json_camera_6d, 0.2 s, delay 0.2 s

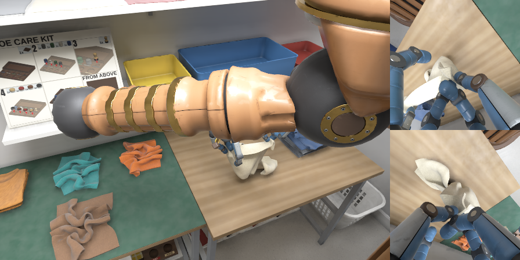R 308 32 1012, -18 74 64, -93 9 -36, 1, tips 0 -5 175, -21 0 142, 0 15 178, -72 0 179. L 127 70 962, 12 68 73, -93 34 -16, 1, tips 0 12 182, 72 0 179, 1 -9 176, 21 0 143. Base. Camera 920, 1 -77 -64
{"right": {"position": [0.308, 0.032, 1.012], "rotation": [0.327, 0.664, -0.672, -0.927, 0.089, -0.364], "gripper": 0.001, "thumb": [0.000, -0.005, 0.175], "index": [-0.021, 0.000, 0.142], "middle": [0.000, 0.015, 0.178], "ring": [-0.072, 0.000, 0.179]}, "left": {"position": [0.127, 0.070, 0.962], "rotation": [0.359, 0.653, -0.667, -0.925, 0.343, -0.163], "gripper": 0.001, "thumb": [0.000, 0.012, 0.182], "index": [0.072, 0.000, 0.179], "middle": [0.001, -0.009, 0.176], "ring": [0.021, 0.000, 0.143]}, "base": [0.000, 0.000, 0.000]}

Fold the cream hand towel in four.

{"right": {"position": [0.303, -0.006, 1.000], "rotation": [0.324, 0.666, -0.672, -0.922, 0.064, -0.381], "gripper": 0.000, "thumb": [0.000, 0.005, 0.169], "index": [-0.020, 0.000, 0.142], "middle": [0.000, 0.002, 0.170], "ring": [-0.072, 0.000, 0.179]}, "left": {"position": [0.122, 0.033, 0.951], "rotation": [0.587, 0.536, -0.607, -0.797, 0.516, -0.315], "gripper": 0.000, "thumb": [0.000, -0.003, 0.174], "index": [0.072, 0.000, 0.179], "middle": [0.000, 0.003, 0.169], "ring": [0.021, 0.000, 0.143]}, "base": [0.000, 0.000, 0.000]}
